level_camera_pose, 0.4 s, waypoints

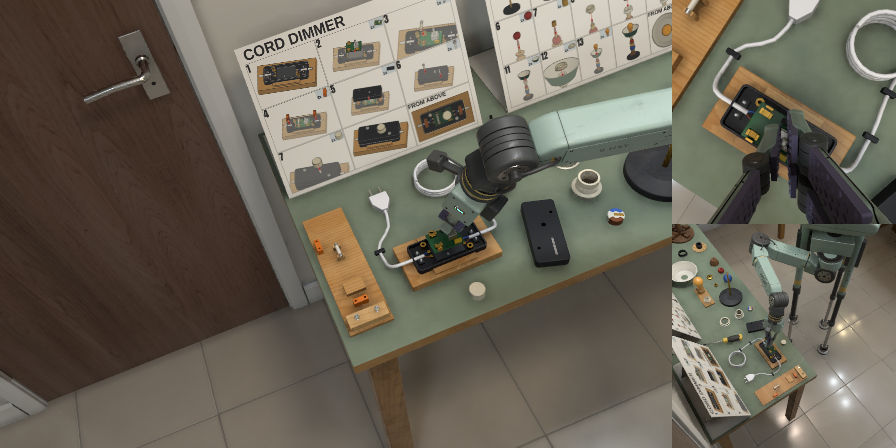R 59 871 614, -28 93 22, 62 0 78, 5. Base. Camera 966, -12 80 58, 99 15 0
R515718404472593522562500578005 B500500500

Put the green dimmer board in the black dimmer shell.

R516721404472594522562500578001
